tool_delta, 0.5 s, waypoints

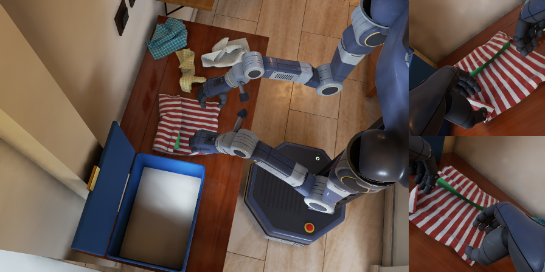R 51 1180 596, -5 99 -15, -100 -5 1, 40, tips 15 19 124, 21 74 125, 4 75 125, -13 75 122, -28 78 109. L 31 1180 450, -1 99 15, 96 5 -28, 33, tips 15 -25 123, 21 -72 125, 4 -74 125, -12 -75 121, -27 -77 109. Base. Camera 1233, 2 93 37, 100 -2 0

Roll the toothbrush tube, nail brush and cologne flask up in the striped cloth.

R501500508507500502501t500500500i500500500m500500500r500500500l500500500 L500499507493500500508t500506500i500497501m500500501r500500500l500500500 B500500500
